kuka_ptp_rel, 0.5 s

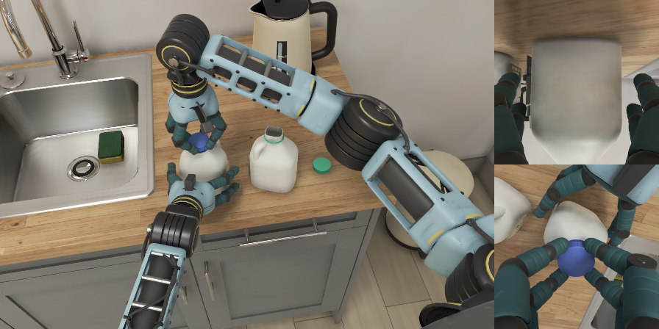R joints 91 32 -65 57 -104 110 143, 599 -278 157, 3 0 -100, 50 86 1, 13, tips 19 -15 130, 19 15 130, -19 16 130, -19 -17 130. L joints 76 -10 -87 53 69 -24 -82, 591 -263 59, 44 -76 -48, 86 51 0, 112, tips 19 66 131, 19 -66 131, -19 -66 131, -19 66 131. Torso joints 678. Camera 171 104 782, 39 -48 -78, -80 -59 -4

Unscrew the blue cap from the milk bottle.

R: PTP_REL {A1 0.02, A2 -0.07, A3 -0.02, A4 -0.06, A5 -0.01, A6 0.00, A7 0.00}
R: GRIP(0.0)
R: SET_index({index_x 1.0, index_y 0.0, index_z 0.0})
R: SET_middle({middle_x 1.0, middle_y 0.0, middle_z 0.0})
L: PTP_REL {A1 -0.06, A2 -0.24, A3 -0.17, A4 -0.36, A5 0.20, A6 0.19, A7 -0.15}
